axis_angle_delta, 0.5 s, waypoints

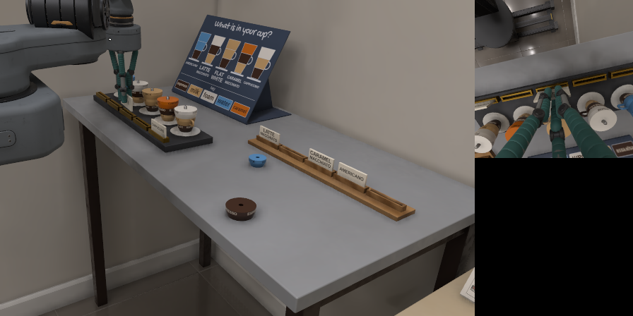R 470 473 75, 1 2 -100, -50 87 1, 10. Base. Camera -19 -727 444, 55 74 -39, 81 -58 5

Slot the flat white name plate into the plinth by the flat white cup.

position: 0.2 -0.1 -1.0; gripper: 0.0
base: 0.0 0.1 0.0
